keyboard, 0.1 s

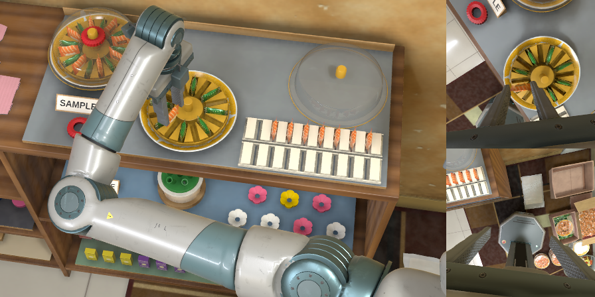R 427 1068 575, 0 100 0, 88 0 -47, 128. L -124 1270 848, 0 100 1, 52 0 85, 44. Base. Camera 2213, -1 86 51, 100 1 0

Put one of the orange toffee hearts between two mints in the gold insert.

L> f13 x2
